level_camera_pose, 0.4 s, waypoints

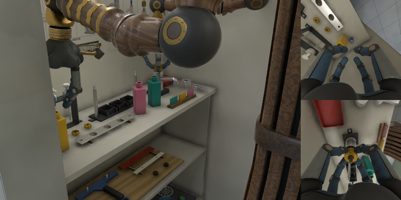R 34 359 1365, 0 100 0, 2 0 -100, 34, tips 0 -27 178, 27 0 178, -1 27 178, -27 0 178. L -270 309 786, -13 99 -2, 87 10 -49, 35, tips 0 27 179, 27 0 179, 0 -27 179, -27 0 179. Base. Camera 1354, 0 37 93, 100 1 0
R509590591500600500502500400034t500500500i500500500m500500500r500500500 L432577447487599498587510451035t500500500i500500500m500500500r500500500 B500500500

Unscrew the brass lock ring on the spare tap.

R509589591500600500497500400038t500499500i502500500m500502500r498500500 Lr499500500
